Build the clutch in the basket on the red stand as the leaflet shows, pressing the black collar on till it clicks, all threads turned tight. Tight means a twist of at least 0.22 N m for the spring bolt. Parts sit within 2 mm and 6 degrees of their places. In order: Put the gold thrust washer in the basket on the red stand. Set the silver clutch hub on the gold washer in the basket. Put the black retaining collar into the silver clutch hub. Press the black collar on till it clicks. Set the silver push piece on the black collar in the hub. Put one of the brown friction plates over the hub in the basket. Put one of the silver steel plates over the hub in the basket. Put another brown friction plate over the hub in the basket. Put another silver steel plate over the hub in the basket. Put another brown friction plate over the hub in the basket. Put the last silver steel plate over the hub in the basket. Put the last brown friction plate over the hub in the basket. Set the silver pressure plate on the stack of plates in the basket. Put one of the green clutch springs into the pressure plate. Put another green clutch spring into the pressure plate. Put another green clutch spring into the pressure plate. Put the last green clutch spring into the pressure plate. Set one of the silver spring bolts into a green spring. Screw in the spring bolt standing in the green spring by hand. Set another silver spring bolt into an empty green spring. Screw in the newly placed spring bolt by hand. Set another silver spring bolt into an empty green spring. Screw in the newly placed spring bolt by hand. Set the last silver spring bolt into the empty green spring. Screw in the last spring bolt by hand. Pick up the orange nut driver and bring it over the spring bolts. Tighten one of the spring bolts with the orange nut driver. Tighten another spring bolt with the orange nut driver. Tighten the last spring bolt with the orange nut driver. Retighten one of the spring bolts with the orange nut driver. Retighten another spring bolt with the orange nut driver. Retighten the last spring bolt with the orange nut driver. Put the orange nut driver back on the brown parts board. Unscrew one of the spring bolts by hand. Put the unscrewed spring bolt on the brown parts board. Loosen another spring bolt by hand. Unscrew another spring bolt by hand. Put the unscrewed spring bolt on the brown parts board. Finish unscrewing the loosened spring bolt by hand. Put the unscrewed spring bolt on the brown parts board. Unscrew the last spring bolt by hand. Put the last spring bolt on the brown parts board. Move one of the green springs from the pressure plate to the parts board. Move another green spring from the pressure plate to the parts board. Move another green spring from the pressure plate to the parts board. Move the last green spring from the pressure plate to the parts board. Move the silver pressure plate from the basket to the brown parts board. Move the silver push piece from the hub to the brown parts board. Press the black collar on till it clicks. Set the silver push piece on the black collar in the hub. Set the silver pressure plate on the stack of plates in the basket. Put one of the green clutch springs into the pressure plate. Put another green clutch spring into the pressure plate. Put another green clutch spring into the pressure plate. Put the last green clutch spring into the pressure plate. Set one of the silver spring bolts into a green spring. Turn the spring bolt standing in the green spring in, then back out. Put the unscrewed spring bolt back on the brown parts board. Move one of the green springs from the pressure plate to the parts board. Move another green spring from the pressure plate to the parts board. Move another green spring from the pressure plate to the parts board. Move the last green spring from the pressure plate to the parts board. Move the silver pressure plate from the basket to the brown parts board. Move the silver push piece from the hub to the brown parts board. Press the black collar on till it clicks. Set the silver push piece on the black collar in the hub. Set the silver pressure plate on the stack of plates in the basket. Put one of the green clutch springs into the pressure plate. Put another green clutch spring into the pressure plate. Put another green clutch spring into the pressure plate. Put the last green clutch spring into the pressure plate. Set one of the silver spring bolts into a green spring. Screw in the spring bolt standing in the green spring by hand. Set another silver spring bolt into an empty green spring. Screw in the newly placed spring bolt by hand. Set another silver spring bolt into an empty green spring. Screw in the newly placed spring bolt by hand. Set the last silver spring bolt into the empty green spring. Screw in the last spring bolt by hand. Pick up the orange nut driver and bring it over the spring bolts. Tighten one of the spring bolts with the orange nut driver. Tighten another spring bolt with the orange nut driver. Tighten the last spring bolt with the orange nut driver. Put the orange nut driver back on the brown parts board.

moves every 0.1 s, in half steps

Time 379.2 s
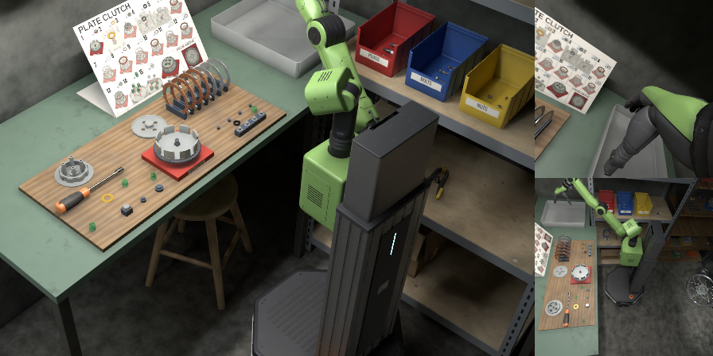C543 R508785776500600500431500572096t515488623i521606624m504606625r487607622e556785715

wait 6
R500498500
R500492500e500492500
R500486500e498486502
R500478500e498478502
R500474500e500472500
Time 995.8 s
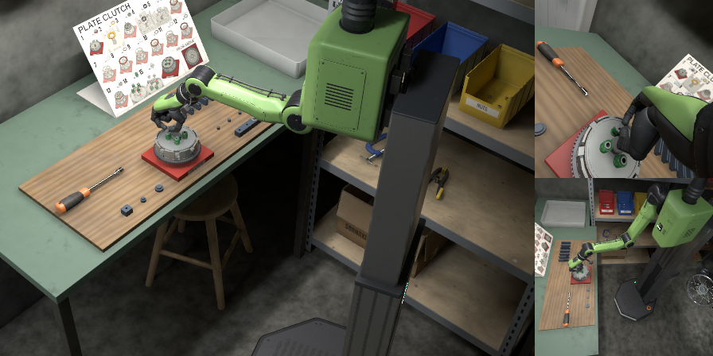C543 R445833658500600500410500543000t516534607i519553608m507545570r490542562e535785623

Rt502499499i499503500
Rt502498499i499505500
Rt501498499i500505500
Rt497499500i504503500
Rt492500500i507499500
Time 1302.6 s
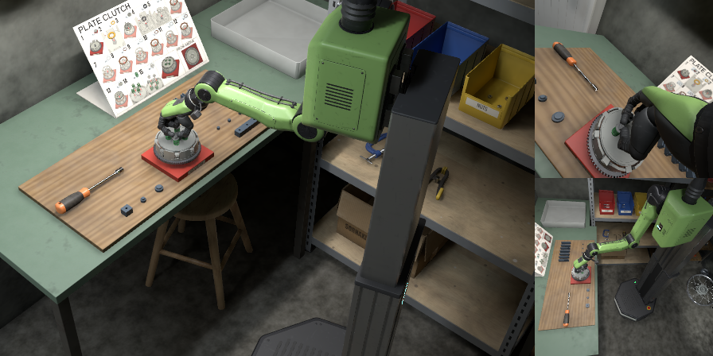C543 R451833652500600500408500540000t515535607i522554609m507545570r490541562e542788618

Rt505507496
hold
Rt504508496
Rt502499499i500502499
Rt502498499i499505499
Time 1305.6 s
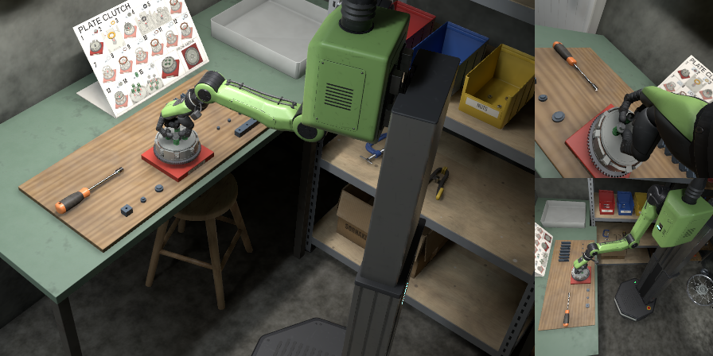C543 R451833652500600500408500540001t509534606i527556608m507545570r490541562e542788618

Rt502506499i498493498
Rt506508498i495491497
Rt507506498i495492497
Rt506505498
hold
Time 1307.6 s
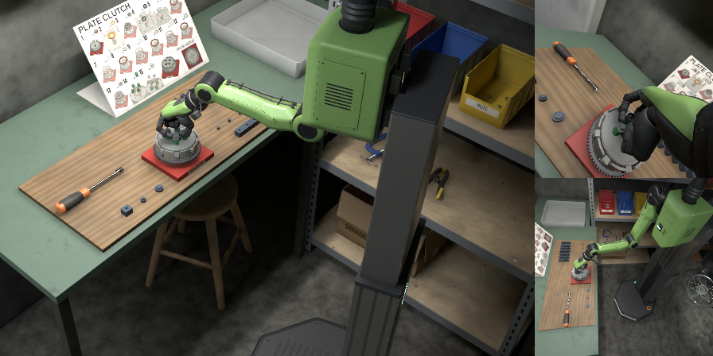C543 R451833652500600500408500540001t509534606i527555608m507545570r490541562e542788618

Rt504507498i496492497
Rt506509498i495491496
Rt506505498
hold
Rt506504498i496495496
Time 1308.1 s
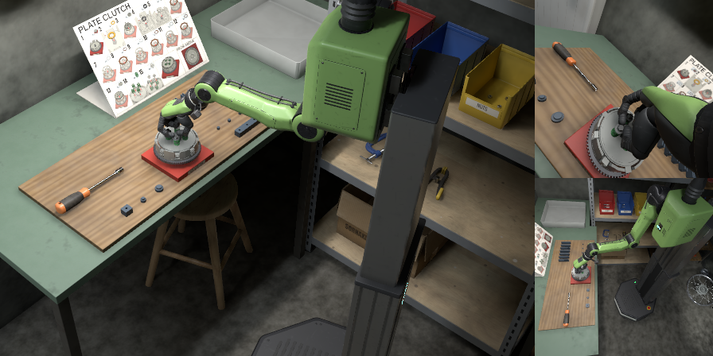C543 R451833652500600500408500540000t511539606i525551608m507545570r490541562e542788618

Rt506504498
Rt507504497i496495496
Ri497495496
Rt507504497
Rt507505497i499495497
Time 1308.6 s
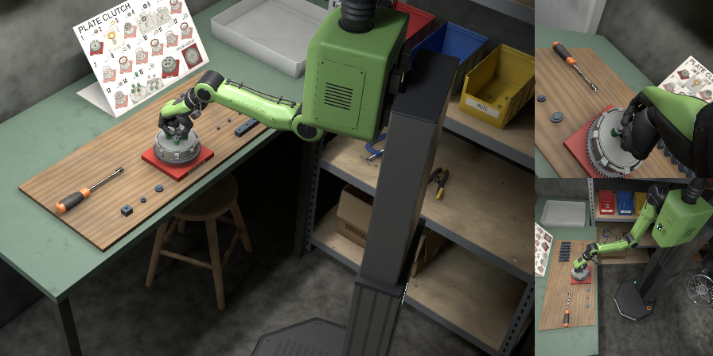C543 R450833652500600500408500539000t512538606i520552608m507545570r490541562e542788618

Rt508505497
Rt507496500i499504500
Rt508495500i499507500
Rt507494500i499507500
Rt502497500i502504500
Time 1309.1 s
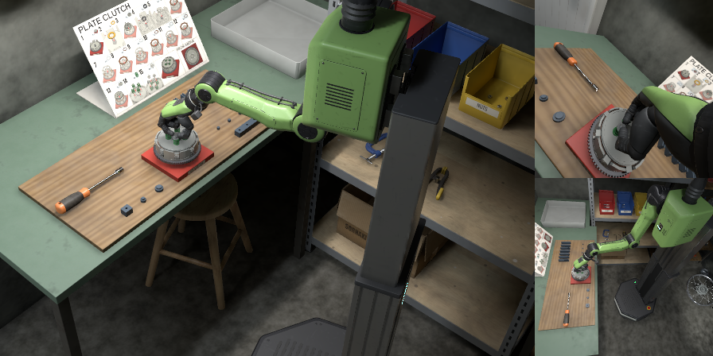C543 R451833652500600500408500539003t518533606i519558608m507545570r490541562e542788618

Rt494500500i506500500
Rt491502500i508498500
Rt492502500i506497500
Rt497503500i502495500
Rt502506499i497493498
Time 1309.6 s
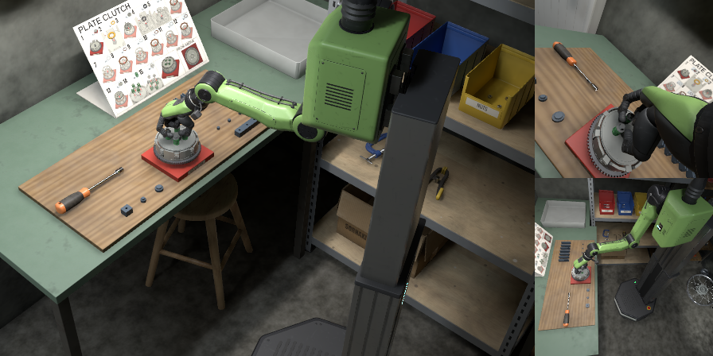C543 R451833652500600500408500540000t509535606i527554608m507545570r490541562e542788618

Rt506509498i495491497
Rt507506499
hold
Rt506503498
Ri496495496
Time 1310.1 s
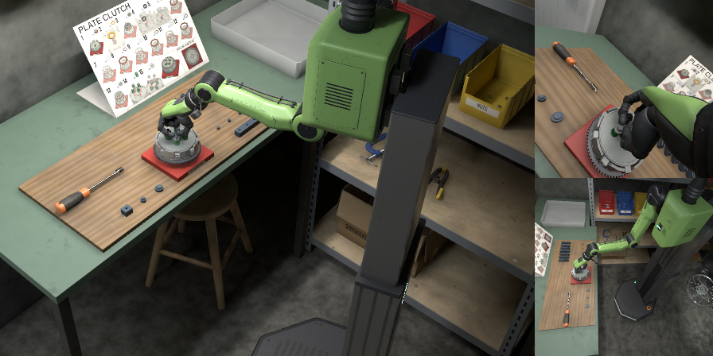C543 R451833652500600500408500540000t512539606i525551608m507545570r490541562e542788618

Rt506504497
hold
Rt507504497i499495497
Ri499495497
Rt508504497
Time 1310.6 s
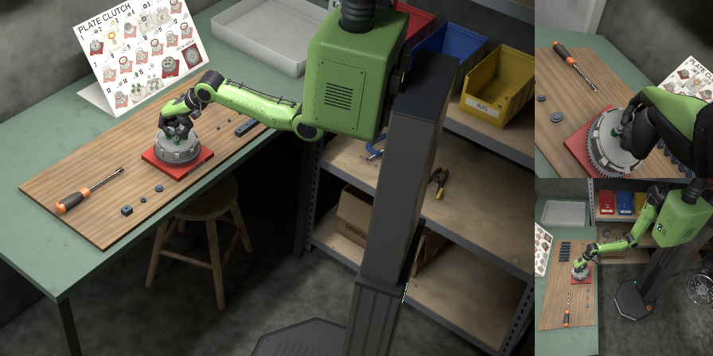C543 R450833653500600500408500539000t512538606i520552608m507545570r490541562e542788618

Rt506504497
Rt507500498i500500498
Rt507496500i499506500
Rt507494500i498508500
hold
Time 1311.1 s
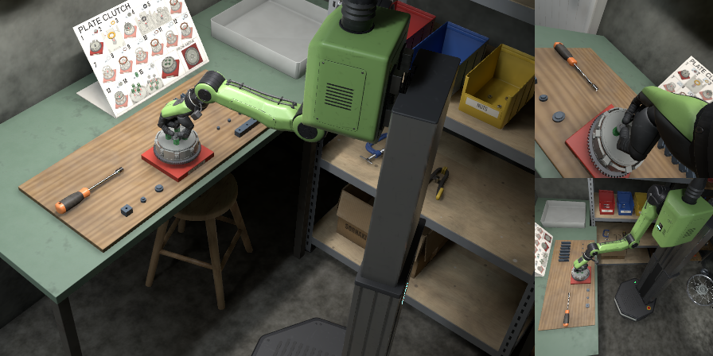C543 R451833652500600500408500539003t517533606i519558608m507545570r490541562e542788618

Ri499503500
Rt500499500i501501500
Rt499500500
Rt500501500i500501500
Rt500500501i499502500m500499503r500499503
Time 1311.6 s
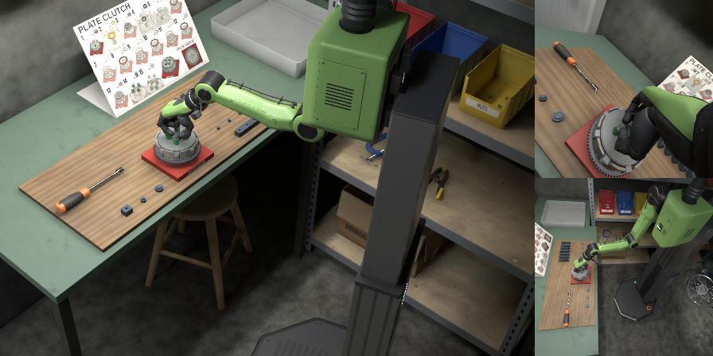C543 R451833652500600500408500540004t518532606i519559607m507545570r490541562e542788618

Ri499503500m499499505r500499504
Rt500498500i499505500
Ri499506501
R500502502
Ri499502500
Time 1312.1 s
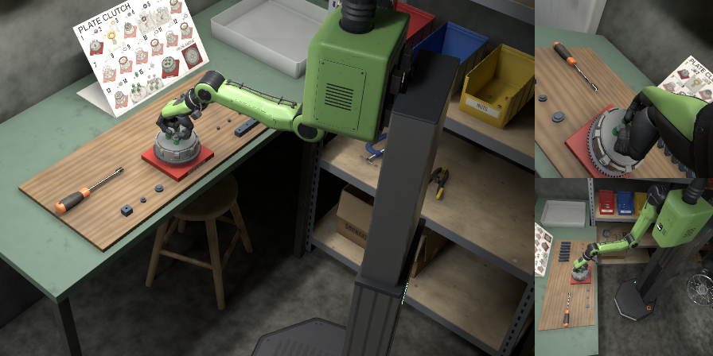C543 R451833652500600500408500540008t518531606i518564608m506544575r490540566e542788618

R500504500
hold
R500500500i499501501
hold
hold
Ri499500501
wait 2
Ri500499500
R500502502t500505500i501494499
hold
Ri501495500
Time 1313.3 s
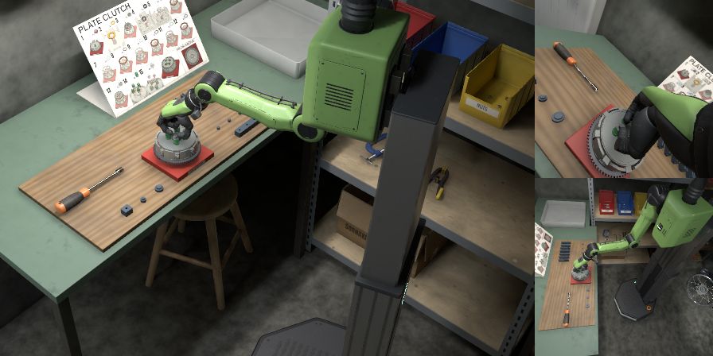C543 R451833652500600500408500540003t518534606i518561608m506543574r490540566e542788618

R500502500t499499500i500495500
Rt499497500i500495500
Ri500495500
Ri501495500
Rt500501499i500499499
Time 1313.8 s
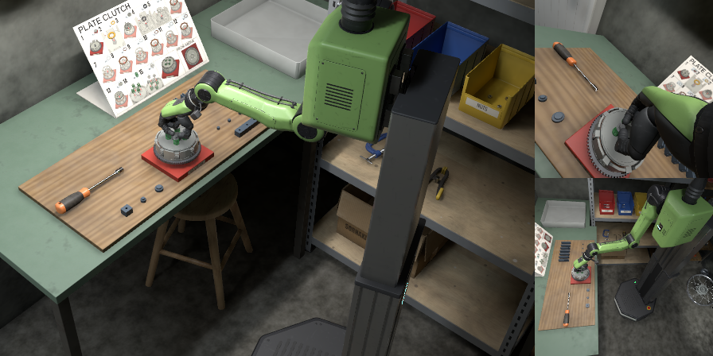C543 R450833652500600500408500540003t517531606i519555608m506543574r490540566e542788618

Rt501504499i501498498m500500498r500500499
Rt501507498i501496497m500500497r500500497
Rt501506497i501494496
Rt500505498i500495497m500500497r500500497
R500502500t500503499i500496498m500500497r500500497
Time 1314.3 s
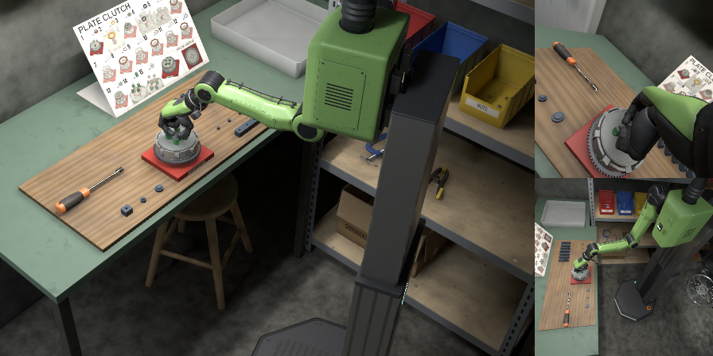C543 R451833652500600500408500540000t517534606i519555608m506544571r490540563e542788618

R500504500m500500497
Rm500500497r500501497
Rm500500497
Rt501504498i501495498m500500497r500501498
Ri501494497m500500497r500501498
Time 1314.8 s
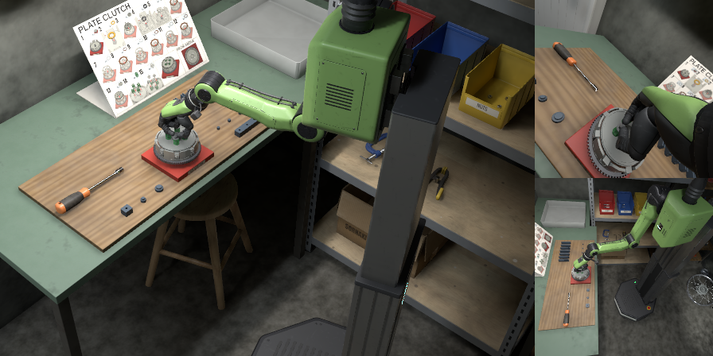C543 R450833652500600500408500540000t517534606i519555608m506544566r490541559e542788618

Rt501505497r500501498
Rt501506497i501493496m500501498
Rr500501499
Rm500501499
Rr500501499
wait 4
R500500500t501505498i501495498
Rt500501499i500498499
Rt500500499i500500499
Rt500500499i500500499
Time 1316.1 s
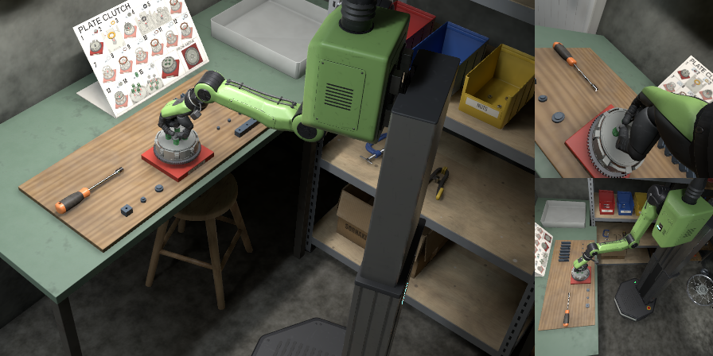C543 R450833652500600500408500540001t517534606i519555608m506545563r490543556e542788618

Rt500501500i500499500
Rt500500501i500499500
Rt500502499i500498499m500499511r500497510
Rt501504498i501496498m500499508r500497508
Rt501503498i501498498m500500503r500499503
Rt500501499i500499499m500500498
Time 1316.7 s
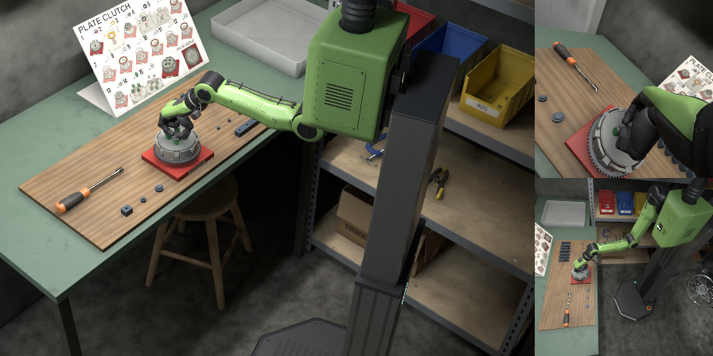C543 R450833652500600500408500540000t518534606i519555608m506544570r490541562e542788618

Rt500501500i500499500
Rt500499500i500501500
Rt500497500i500502500
Rt500496500i499504500
Ri499507500m500500502r500499502
Rt500499500i499508500r500499503
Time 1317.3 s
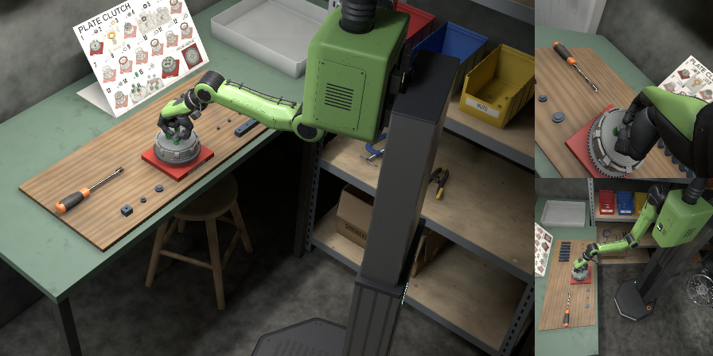C543 R450833652500600500408500540005t517531606i518558607m506543569r490541561e542788618

Ri499507500m500500502r500499504
R500498502m500500502r500500503
R500486500i500500501m500500503
R506470500m500500503
R526454495500502500500i500498500
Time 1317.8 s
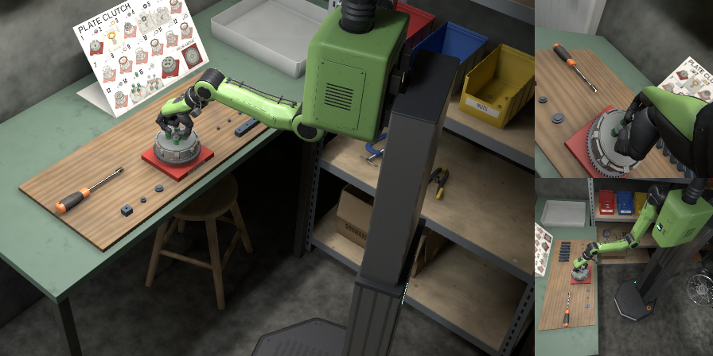C543 R451830652500600500408500540008t517531606i518565608m506543573r490540565e542788618

R553448489500504500500
R579452484500506500500
R593458479500506500500
R593462477500506500500
R581466479500506498500
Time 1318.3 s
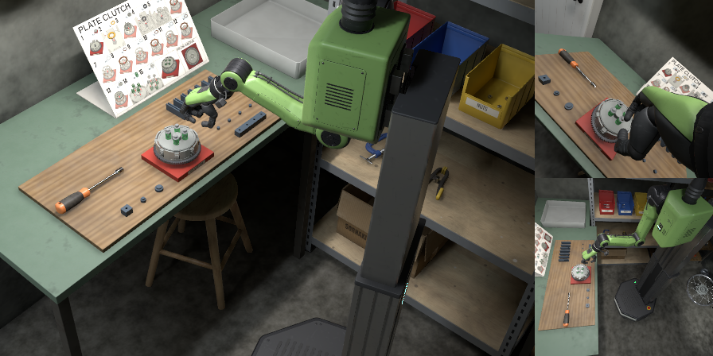C543 R470818648499600500410499544008t517531606i518563608m506543574r490540565e559791615

R557474485
R535484490
R516494495
hold
hold
R500500498i500500501
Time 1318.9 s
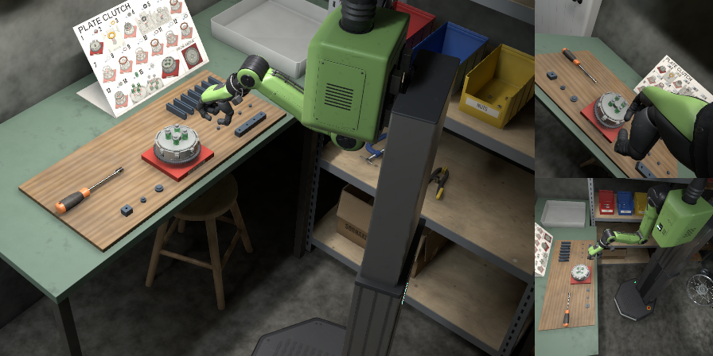C543 R479814646500600500411500546008t517531606i518563608m506543574r490540565e566791614

Rt500497505i499505507m500500506
Rt500484515i499518515m499507525
R500500500500502500500t501472518i501531516m498531545
Rt498464511i505534508m501554542
Rt499473502i504517502m503552526
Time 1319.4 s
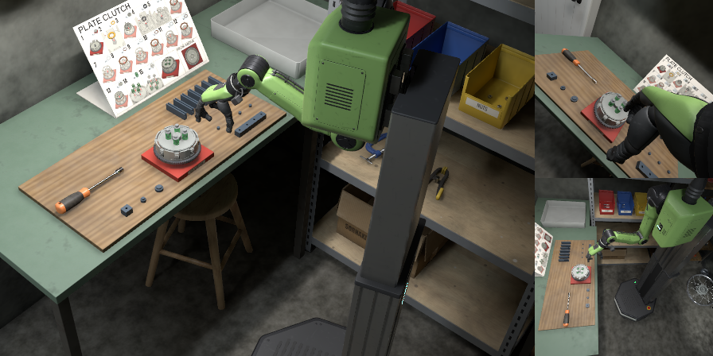C543 R479814645500600500411500546079t517497625i520601625m506582624r490540565e566791614

R500500500500500500500t498485498i502507499m500534506
Ri503503499m500516500
hold
hold
hold
B500500502
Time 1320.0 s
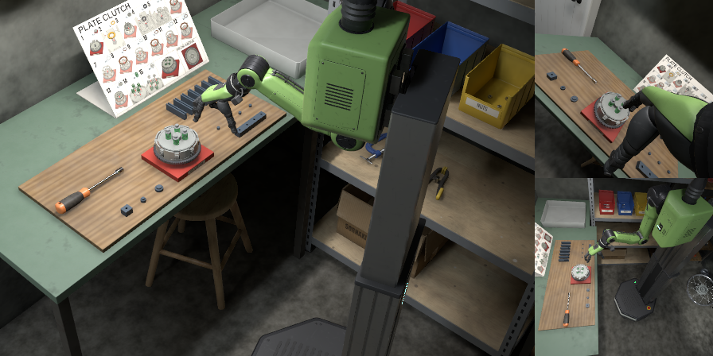C543 R479814645500600500411500546096t516488623i524603625m506606625r490540565e566791614

B500500507
B500500515
B500500522
B500500529
B500500535
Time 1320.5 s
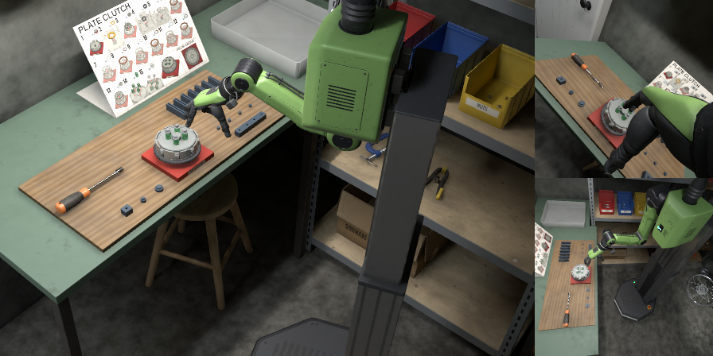C543 R473814639500600500408500540096t516488623i524603625m506606625r490540565e563791614

B500500541
R498500498 B500500547
B500500552
B500500558
B500500563
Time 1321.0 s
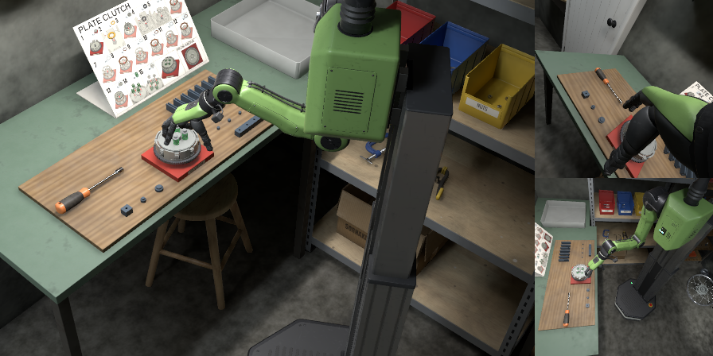C543 R460814621500600500403500522096t516488623i524603625m506606625r490540565e554791613

B500500568
B500500572
B500500576
R500500498 B500500580
B500500582
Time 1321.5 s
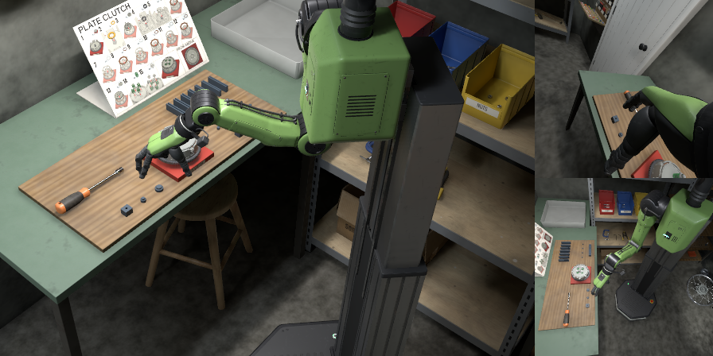C543 R448814592500600500400500496096t516488623i524603625m506606625r490540565e541791609

B500500585
B500500587
B500500589
B500500589
B500500590
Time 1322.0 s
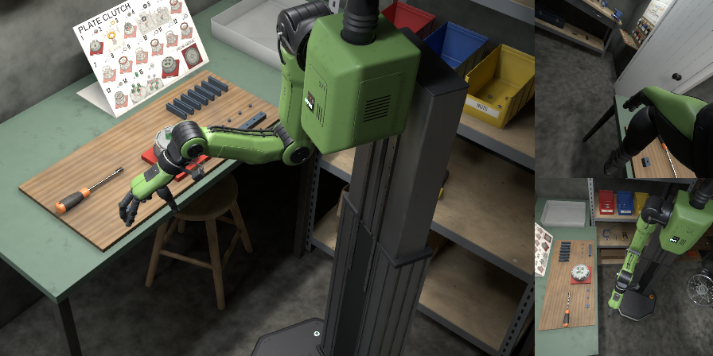C543 R445814555500600500406500465096t516488623i524603625m506606625r490540565e528791599

B499500590
B499500590
B500500589
B501500588
B500500585
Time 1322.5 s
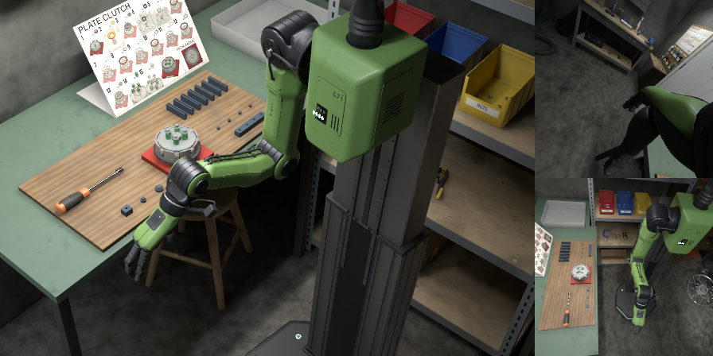C543 R453814518500600500422500437096t516488623i524603625m506606625r490540565e518791586

B500500583
B500500579
B500500576
B500500572
B500500568
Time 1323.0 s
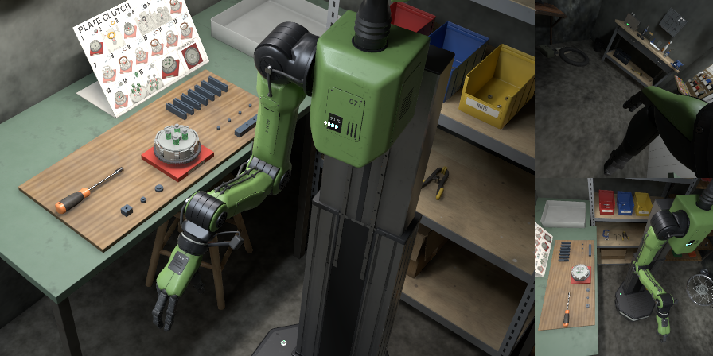C543 R470814489500600500442500418096t516488623i524603625m506606625r490540565e513791573

B500500562
B500500557
B500500552
R500500502 B500500546
B500500540
